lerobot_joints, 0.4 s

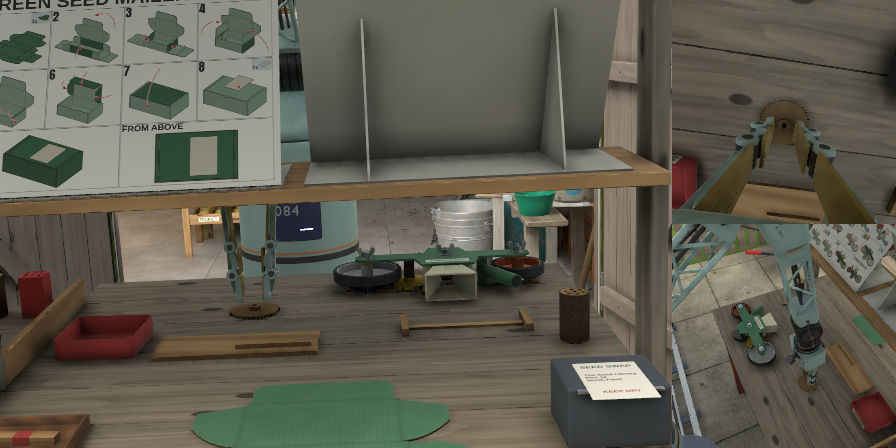R joints 4 45 123 6 5 -9, 694 -38 900, 11 0 -99, 0 100 0, 33. Torso joints 231. Camera 2398 171 1363, -98 -3 -21, -2 100 -5
{"j1.pos": 3.6, "j2.pos": 44.9, "j3.pos": 123.5, "j4.pos": 5.6, "j5.pos": 5.5, "j6.pos": -9.3, "grip.pos": 19, "t1.pos": 231.4}

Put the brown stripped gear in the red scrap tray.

{"j1.pos": 3.7, "j2.pos": 45.8, "j3.pos": 123.2, "j4.pos": 6.5, "j5.pos": 4.9, "j6.pos": -10.3, "grip.pos": 19, "t1.pos": 231.4}
